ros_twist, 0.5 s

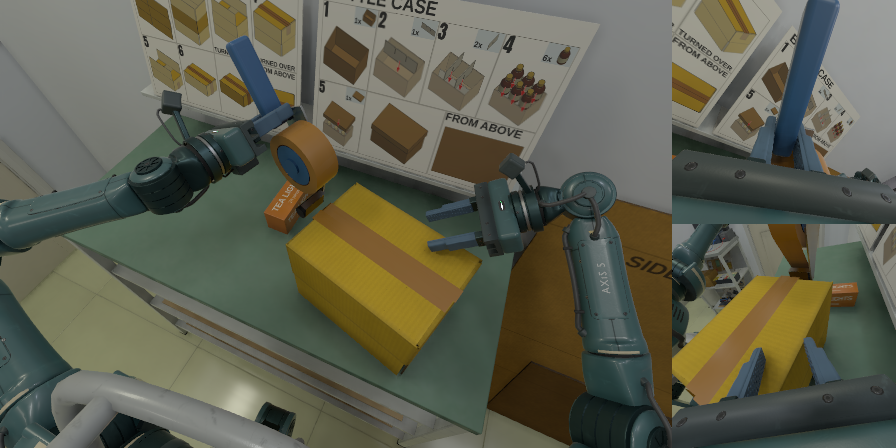R 521 -79 208, -27 82 -50, 95 31 -2, 50. L 544 209 340, 95 -32 -1, -27 -82 51, 22. Base. Camera 167 -62 679, 52 24 -82, 41 -91 -1

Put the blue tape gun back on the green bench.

right_twist: {linear: {x: -0.042, y: -0.066, z: 0.054}, angular: {x: -0.05, y: 0.00, z: -0.16}}
right_gripper: {position: 0.050}
left_twist: {linear: {x: -0.017, y: 0.037, z: 0.017}, angular: {x: 0.58, y: 0.04, z: -0.18}}
left_gripper: {position: 0.009}
cmd_vel: {linear: {x: 0.000, y: 0.000}, angular: {z: 0.000}}
